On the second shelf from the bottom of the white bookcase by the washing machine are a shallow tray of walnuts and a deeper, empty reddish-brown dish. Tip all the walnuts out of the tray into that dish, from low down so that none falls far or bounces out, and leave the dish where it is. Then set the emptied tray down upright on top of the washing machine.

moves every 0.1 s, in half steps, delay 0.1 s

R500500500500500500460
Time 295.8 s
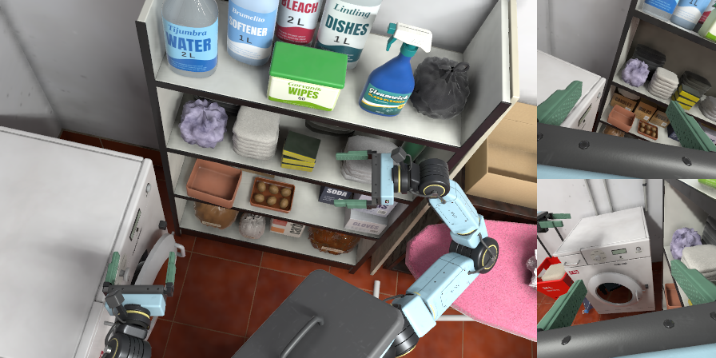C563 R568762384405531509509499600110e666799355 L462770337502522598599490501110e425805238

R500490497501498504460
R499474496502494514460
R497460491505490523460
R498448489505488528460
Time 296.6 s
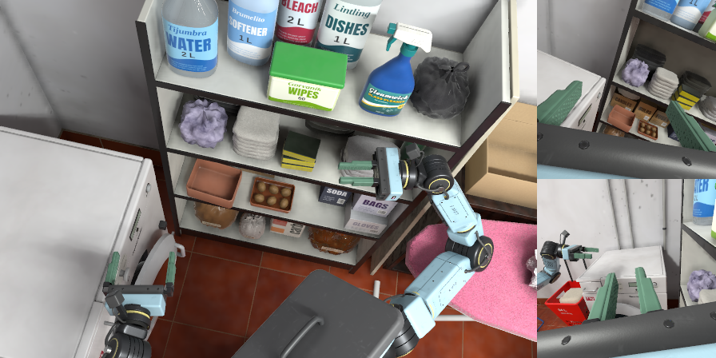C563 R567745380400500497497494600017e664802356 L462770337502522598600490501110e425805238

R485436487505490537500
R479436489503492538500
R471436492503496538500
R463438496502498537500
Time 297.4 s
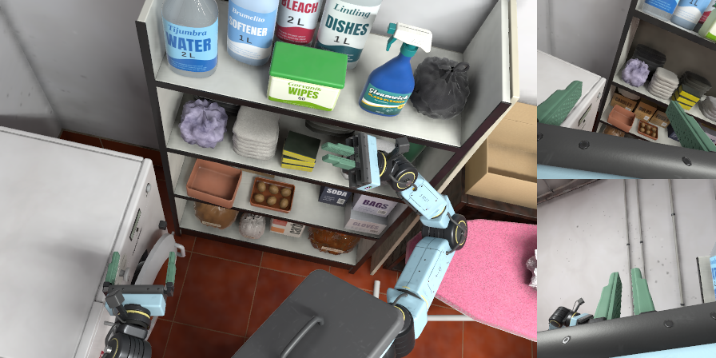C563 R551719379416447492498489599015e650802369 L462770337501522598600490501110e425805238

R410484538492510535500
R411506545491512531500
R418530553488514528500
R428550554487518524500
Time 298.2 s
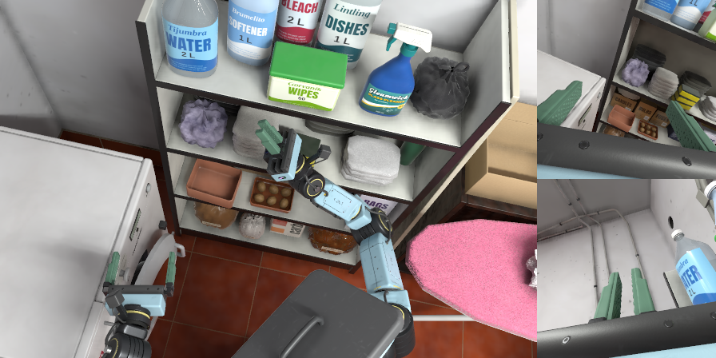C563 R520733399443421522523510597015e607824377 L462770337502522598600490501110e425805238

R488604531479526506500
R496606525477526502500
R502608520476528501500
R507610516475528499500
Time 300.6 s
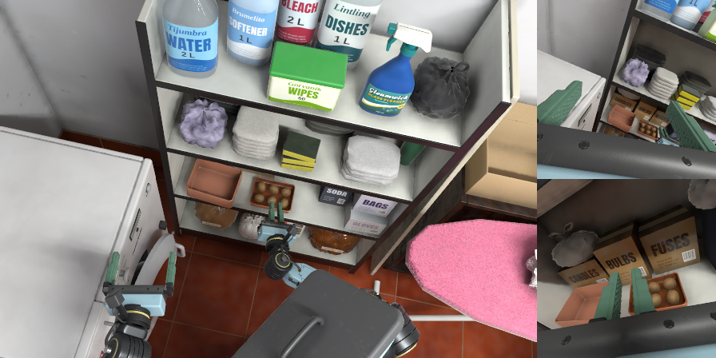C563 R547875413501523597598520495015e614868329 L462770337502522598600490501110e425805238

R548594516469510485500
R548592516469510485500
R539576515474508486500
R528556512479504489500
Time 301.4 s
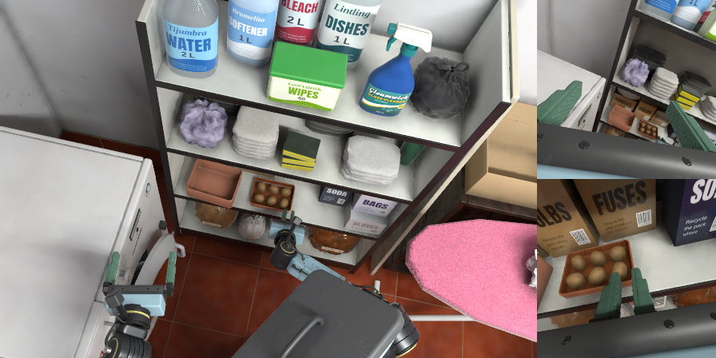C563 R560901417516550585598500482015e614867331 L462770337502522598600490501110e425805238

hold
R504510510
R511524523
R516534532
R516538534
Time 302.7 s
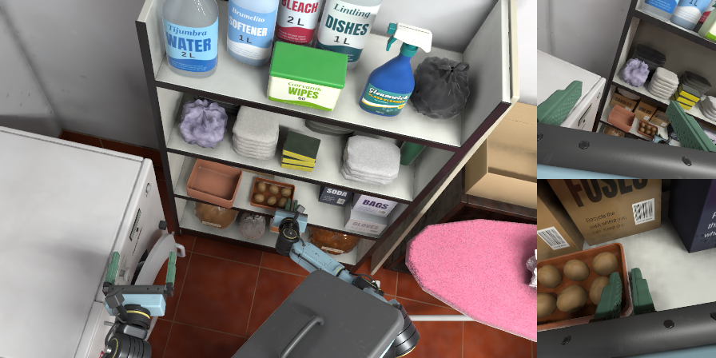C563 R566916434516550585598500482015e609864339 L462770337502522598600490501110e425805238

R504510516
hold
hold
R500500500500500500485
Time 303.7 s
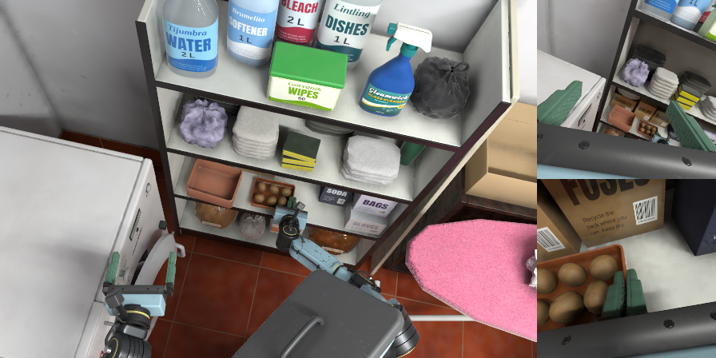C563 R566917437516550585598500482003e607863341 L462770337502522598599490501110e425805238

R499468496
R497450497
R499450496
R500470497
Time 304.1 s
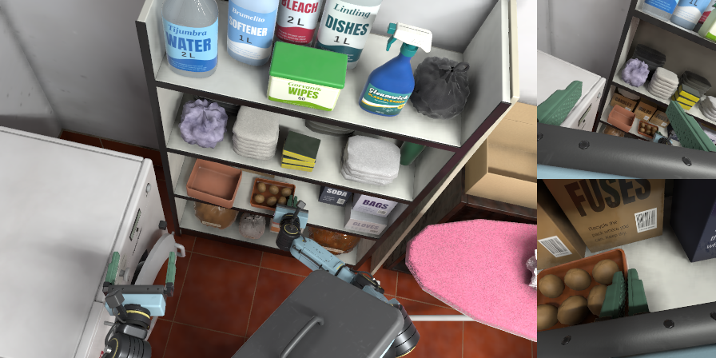C563 R566911436516550585598500482006e610863341 L462770337502522598599490501110e425805238

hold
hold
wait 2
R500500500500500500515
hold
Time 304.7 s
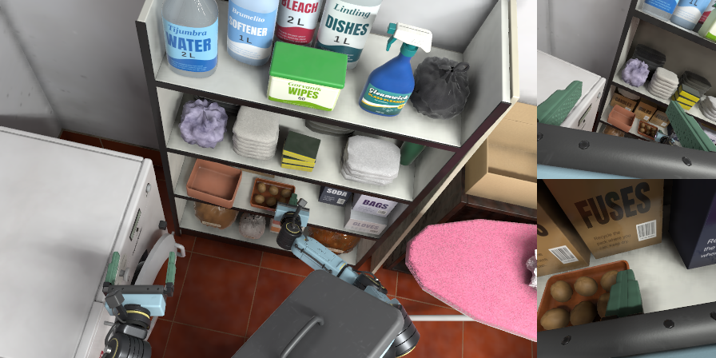C563 R566908436516550585598500482000e612863340 L462770337502522598599490501110e425805238

hold
hold
R500502497
R499512484500498500500
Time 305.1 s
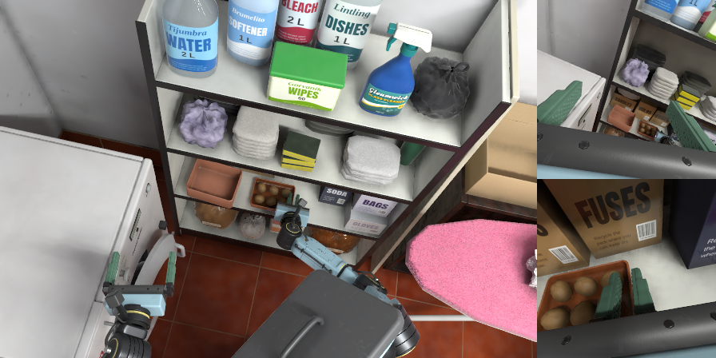C563 R566908436516550585598500482015e612863340 L462770337502522598600490501110e425805238

R497524473
R496530479500498500500
R497530491500498500500
R501524507
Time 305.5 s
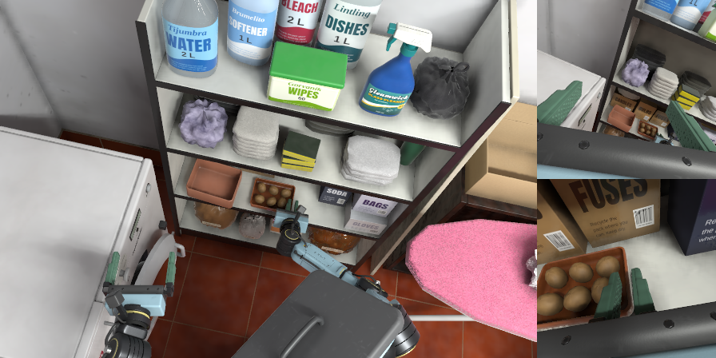C563 R566914432515550585599500483015e612865338 L462770337502522598600490501110e425805238

R502518520
R504516524
R505514520
R502506511
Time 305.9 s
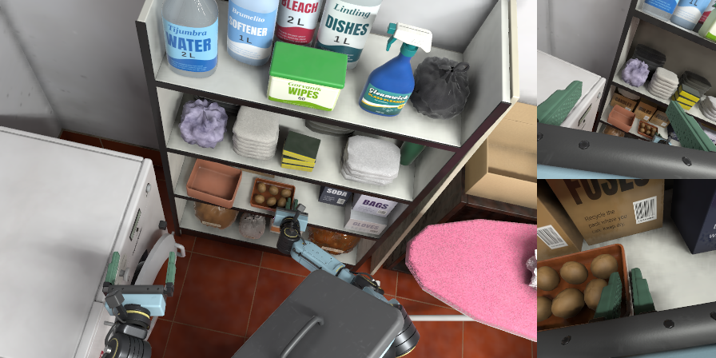C563 R566917436514550586599500483015e609864340 L462770337502522598599490501110e425805238

R500502503
hold
R500500500500500500485
hold
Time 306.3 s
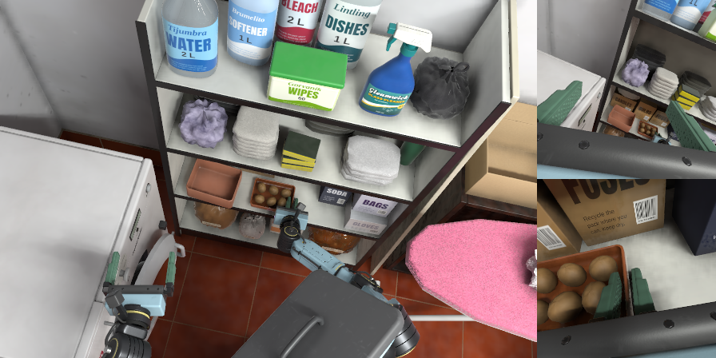C563 R566918436514550586599500483005e608863341 L462770337502522598600490501110e425805238

hold
hold
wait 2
R501484499
R500466497
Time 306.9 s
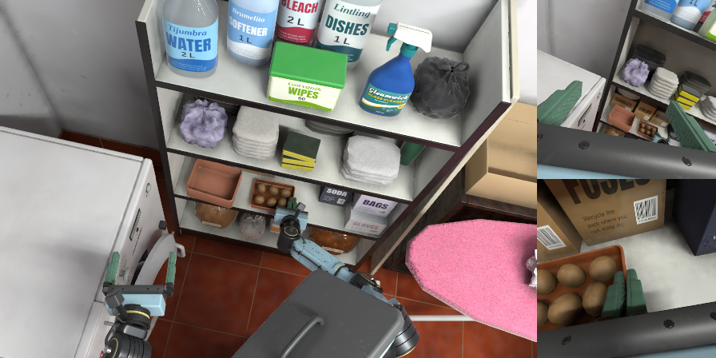C563 R566918436515550586599500483003e608863341 L462770337502522598599490501110e425805238

R499452496
R497452494
R500468497
R500486500
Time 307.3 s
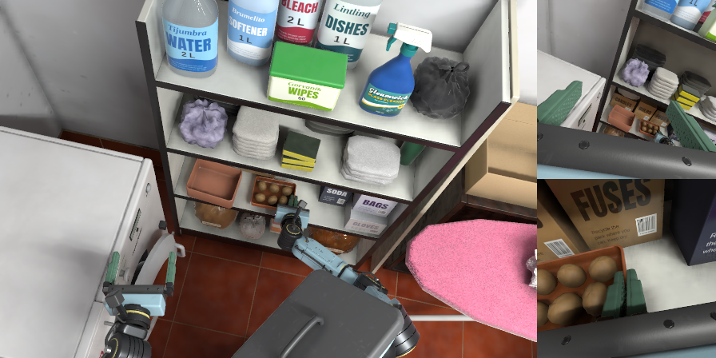C563 R566909435515550585599499483003e612863340 L462770337502522598600490501110e425805238

hold
hold
R483478497501498499500
R468452492502498493500
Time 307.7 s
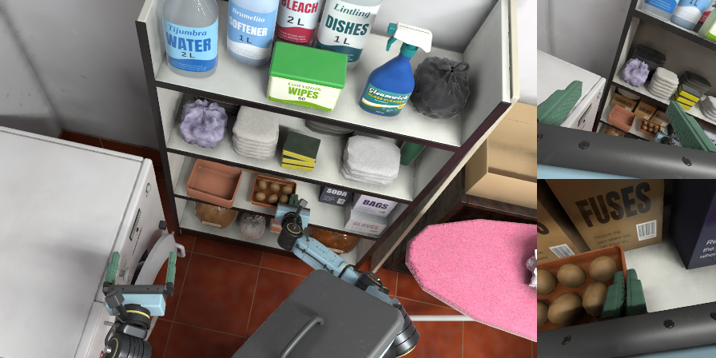C563 R566907435515550585599499483003e613863340 L462770337502522598600490501110e425805238

R452432487502498487500
R444424487503496483500
R439424494508494476500
R442434502508492471500
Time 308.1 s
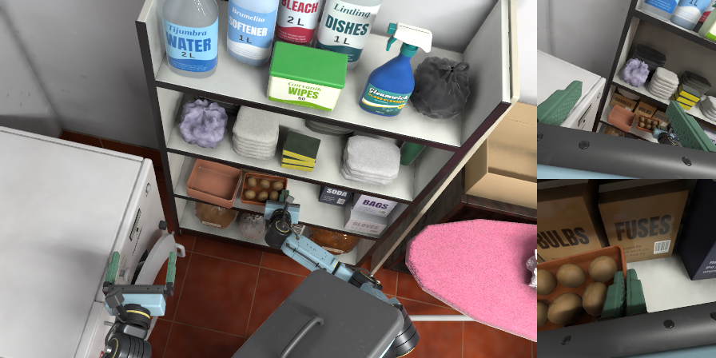C563 R555892433518546587598487486003e608862343 L462770337502522598600490501110e425805238

R440440507508490468500
R440442509509488469500
R447452514511486471500
R453460520512482469500
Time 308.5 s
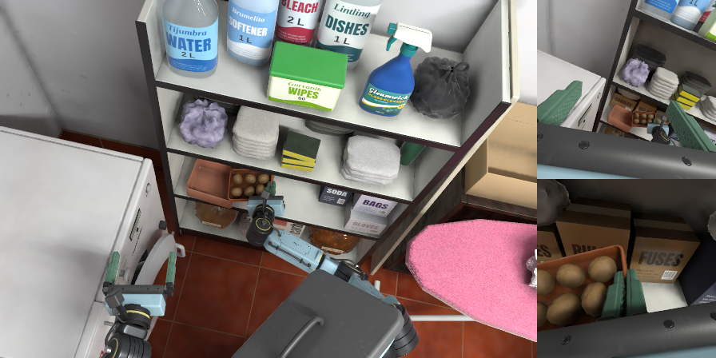C563 R542879435521536591593464492003e597859348 L462770337502522598600490501110e425805238

R457466521512482472500
R458468523514482474500
R455470523514480474500
R454474521512480472500
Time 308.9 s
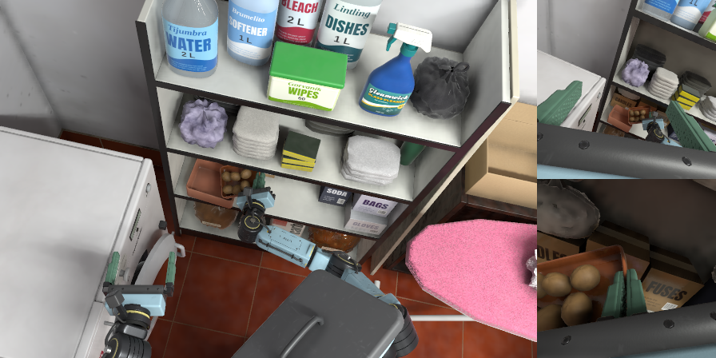C563 R532872440515522596583444500003e591854353 L462770337502522598600490501110e425805238

R458480520512478475500
R463486519513476476500
R467492520513476476500
R465496519512476475500
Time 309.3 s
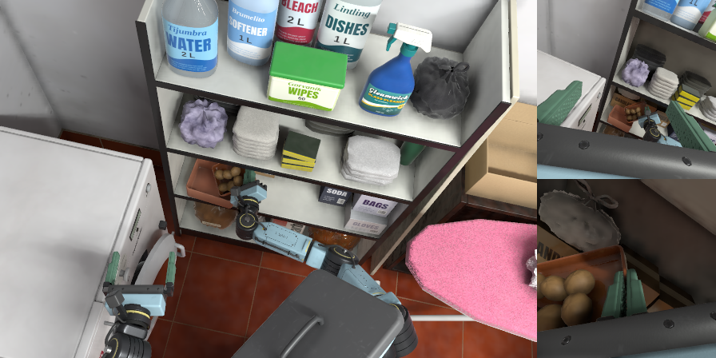C563 R524869444502511599569428507003e589851357 L462770337502522598600490501110e425805238

R464496517511476476500
R463498516511474476500
R464502514512474478500
R466510513512474475500
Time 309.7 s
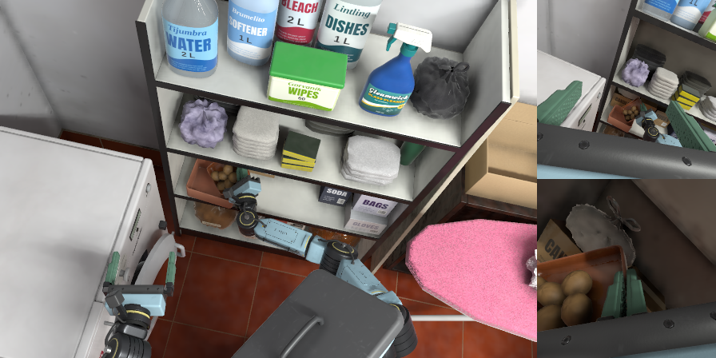C563 R515868448484504599552416512003e588847360 L462770337502522598599490501110e425805238

R466514513511474476500
R467516512509476478500
R467516509511476476500
R469518508511476476500
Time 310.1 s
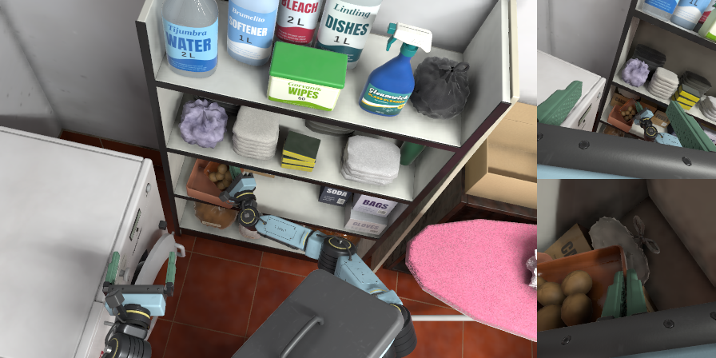C563 R508872451466500594533407512003e586844362 L462770337502522598600490501110e425805238

R474516505509476478500
R477510502511478479500
R482508501513480482500
R480508499512482483500
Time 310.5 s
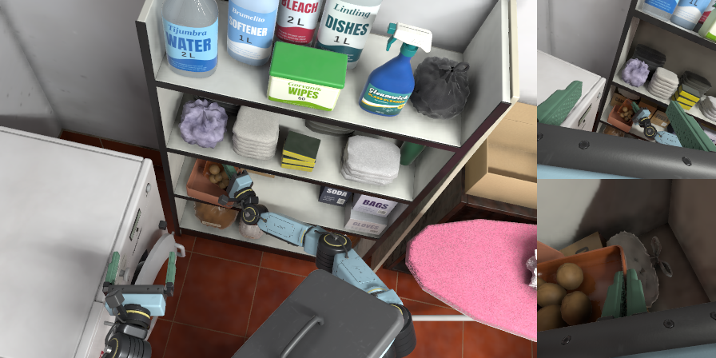C563 R502875452450500586515402508003e583841364 L462770337502522598600490501110e425805238

R483508499510484485500
R483508497510484485500
R485504492512486486500
R486502488513490488500
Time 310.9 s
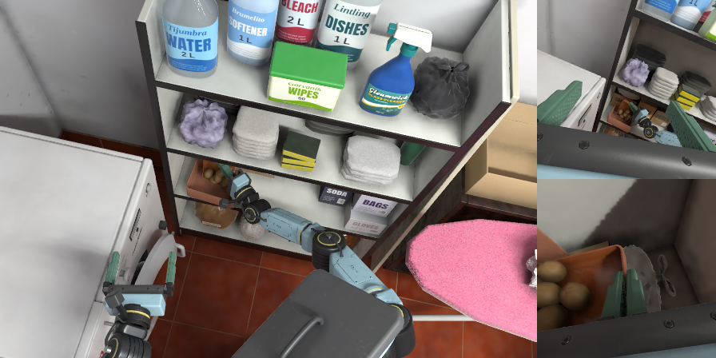C563 R499877451439500579503400501003e580839364 L462770337502522598599490501110e425805238

R486500485515490486500
R488498484515490486500
R489498483516490488500
R491498481517492489500
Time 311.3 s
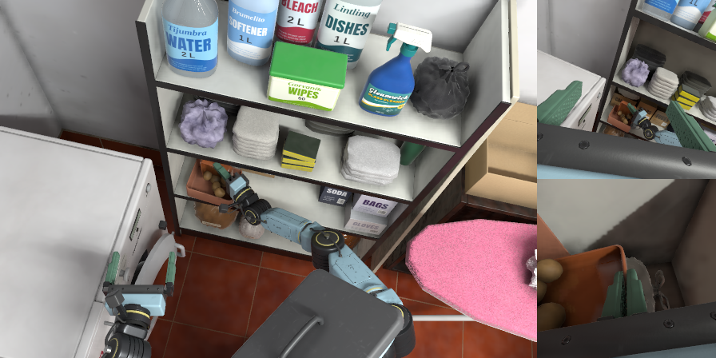C563 R496877448433498574493401490003e579838364 L462770337502522598600490501110e425805238

R491496478519492491500
R492496477520494492500
R494494476521494494500
R492492474521494494500
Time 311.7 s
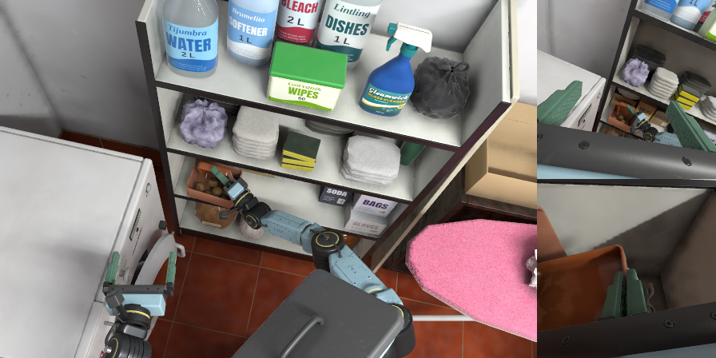C563 R494876443429492570487404475003e580839364 L462770337502522598600490501110e425805238

R495492474523494495500
R495492472526492495500
R497492473524494496500
R499494479518496499500
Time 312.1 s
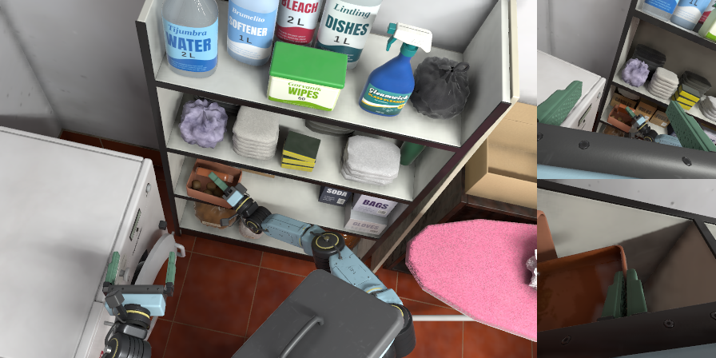C563 R493875437425483564485411458003e580840363 L462770337502522598599490501110e425805238

R499498487510498499500
hold
hold
hold
R500486492494502505500 L507486490
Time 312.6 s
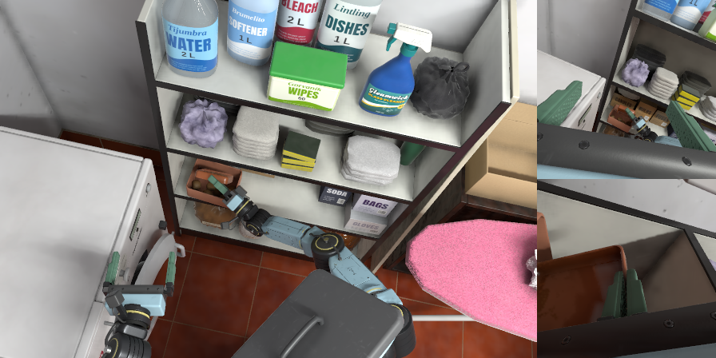C563 R492875435424480561485413452003e580841363 L462770337502522598600490501110e425805238

R499472482486502511500 L513470479
R500458467478502515500 L519458471
R500448456473502515500 L521454470
R502440449470500515500 L521458472
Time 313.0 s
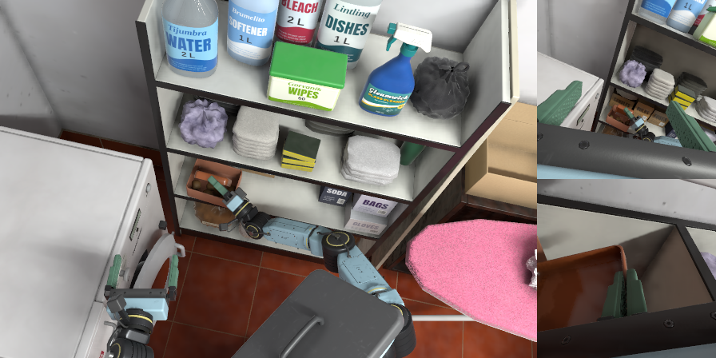C563 R492870431426482565490408462003e590841365 L464764333501522598599490501110e425801239

R503436445467498515500 L515470478
R502436443467496512500 L506484489
R500434445469496510500e538472522
R500434448469498510500e524450535
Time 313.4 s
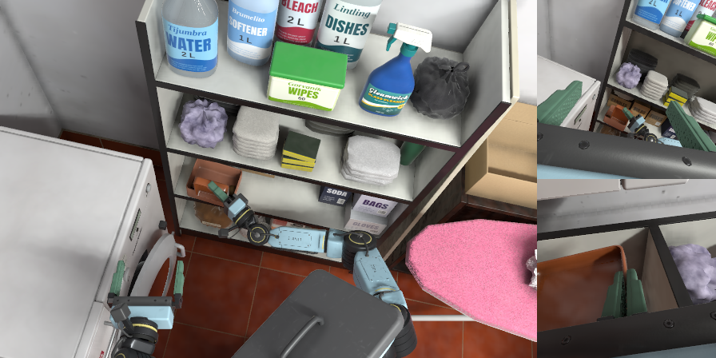C563 R493857420427492568499401488003e604842367 L467757328502522598599490501110e424796240

R500436450464498509500e514438539
R499438452463498507500e506432538
R496442455464500506500e498432535
R493442455466500505500e490426534
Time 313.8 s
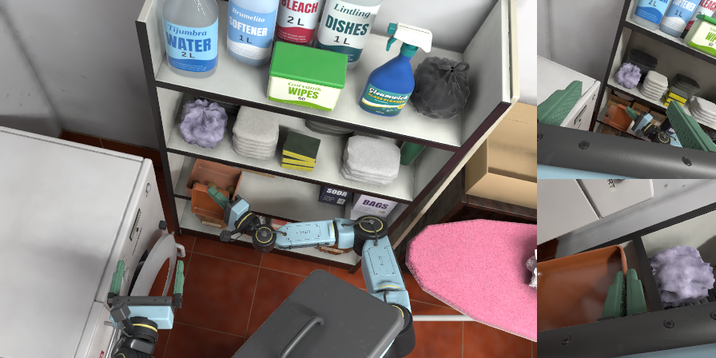C563 R493841407426508567505402518003e608826376 L467757329502522598599490501110e424796240

R491442456464498506500e486424529
R487440457464498506500e479422525
R484442457464500506500e472420520
R480442456464498506500e473426515
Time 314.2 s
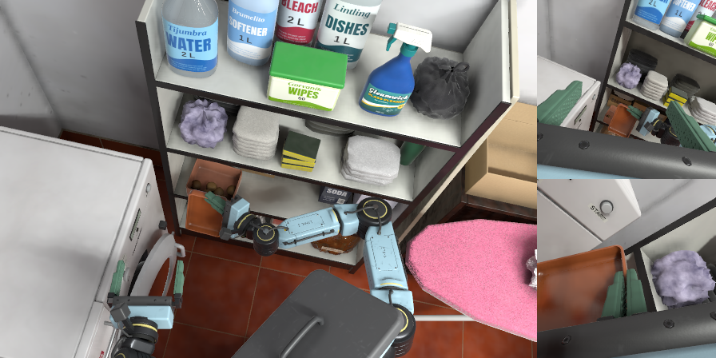C563 R492830399425521563508409541003e605813381 L467757329502522598599490501110e424796240

R476440457464498506500
R470442457464496506500
R466444455464496506500
R460446458464496506500
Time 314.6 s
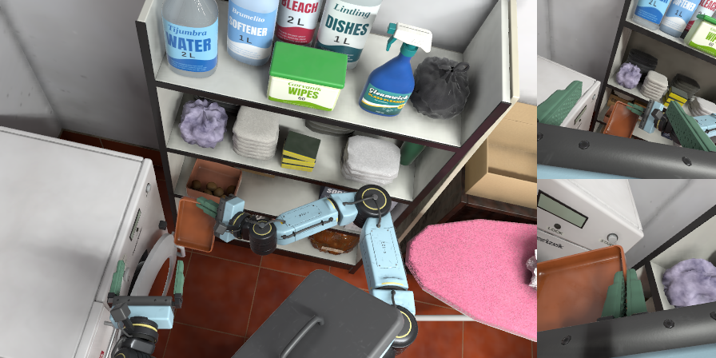C563 R486817389423535554511424564003e599800383 L467757329502522598599490501110e424796240

R455448460464496506500
R447456462464496506500
R440462466464496506500
R427468469464496506500
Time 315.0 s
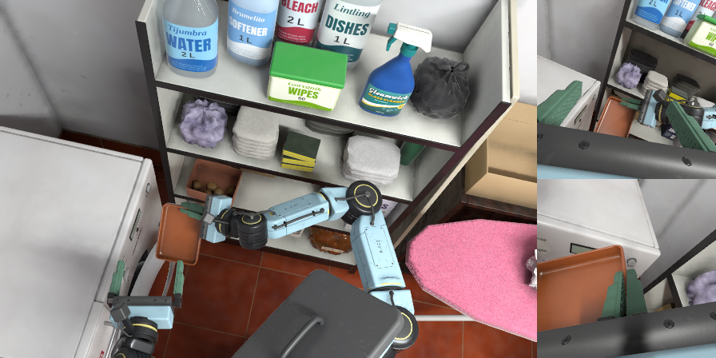C563 R476806380420545541511445583003e590794382 L467757329502522598599490501110e424796240

R415476473463496505500
R405488474466496505500
R400498479470498506500
R397508481473500506500
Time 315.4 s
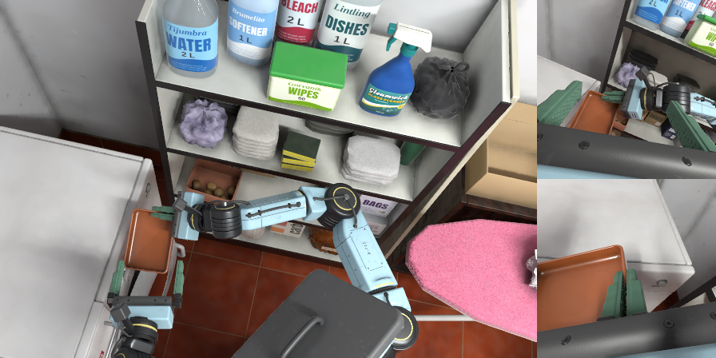C563 R458801374418551525510470595003e573791378 L467757329501522598599490501110e424796241

R397516481476502506500
R399526480479506506500
R402532480481506507500
R410538477484506507500
